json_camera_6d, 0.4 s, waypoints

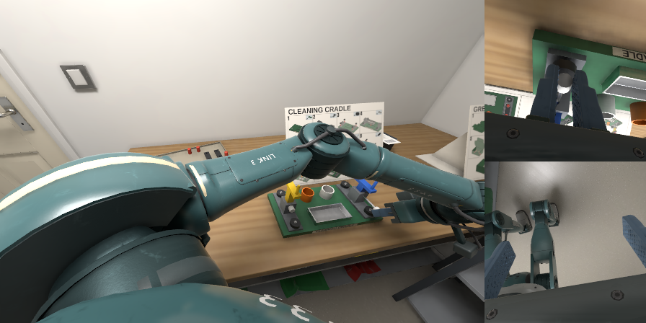R 435 196 -19, 0 80 60, 65 46 -60, 110. L 405 149 471, -8 36 93, -99 9 -13, 15. Base. Head 49 37. Camera 466, 0 -80 -60
{"right": {"position": [0.435, 0.196, -0.019], "rotation": [0.759, -0.394, 0.519, 0.651, 0.458, -0.605], "gripper": 0.110}, "left": {"position": [0.405, 0.149, 0.471], "rotation": [0.131, 0.926, -0.353, -0.988, 0.092, -0.127], "gripper": 0.015}, "base": [0.000, 0.000, 0.000], "head": [0.862, 0.648]}

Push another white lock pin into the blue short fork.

{"right": {"position": [0.435, 0.196, -0.019], "rotation": [0.759, -0.394, 0.519, 0.651, 0.458, -0.605], "gripper": 0.110}, "left": {"position": [0.403, 0.143, 0.480], "rotation": [0.126, 0.929, -0.349, -0.989, 0.089, -0.122], "gripper": 0.000}, "base": [0.000, 0.000, 0.000], "head": [0.862, 0.648]}
